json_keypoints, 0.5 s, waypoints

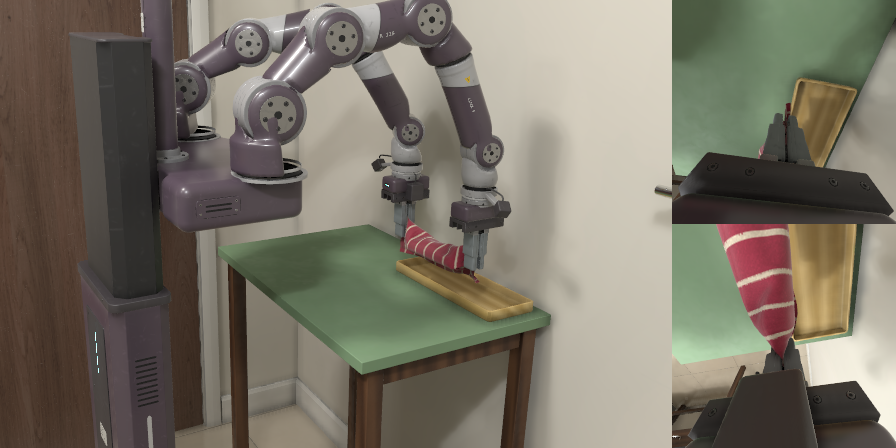R 464 -272 116, 1 0 -100, 100 -3 1, 7. L 466 -38 117, 0 0 -100, 100 -4 0, 7. Base. Camera -473 -1275 597, 50 81 -29, 85 -52 2
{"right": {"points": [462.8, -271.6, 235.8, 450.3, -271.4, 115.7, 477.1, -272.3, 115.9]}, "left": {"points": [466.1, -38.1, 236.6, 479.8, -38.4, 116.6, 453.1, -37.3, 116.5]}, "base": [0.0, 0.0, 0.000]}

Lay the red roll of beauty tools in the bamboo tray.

{"right": {"points": [499.8, -268.4, 180.8, 488.7, -268.0, 60.7, 512.5, -269.0, 60.9]}, "left": {"points": [507.9, -35.1, 181.6, 520.8, -35.3, 61.7, 495.5, -34.1, 61.6]}, "base": [-0.2, 0.0, 0.000]}
